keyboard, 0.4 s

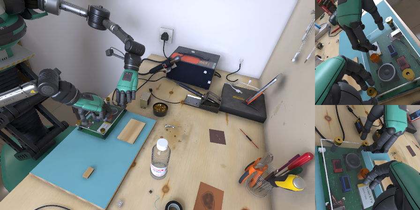R -195 497 492, 0 100 -1, 89 0 46, 50, tips 15 14 125, 24 79 126, 6 79 126, -10 40 66, -21 39 59. L -102 493 597, 1 100 0, 21 0 98, 20, tips 14 -29 124, 24 -65 125, 6 -64 125, -10 -40 64, -22 -40 57. Base. Camera 558, 5 64 77, 100 -7 0

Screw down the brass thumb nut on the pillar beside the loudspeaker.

R> x2 L> a2 i1 q38 j1 x1 ring 0 0 1 little 0 1 1
